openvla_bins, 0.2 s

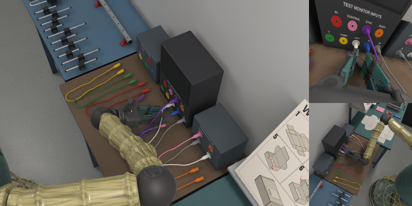R 7 44 1523, 88 -6 46, 33 79 -52, 22. Camera 1333, 0 -55 -83

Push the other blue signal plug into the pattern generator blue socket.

129 132 133 127 125 128 50
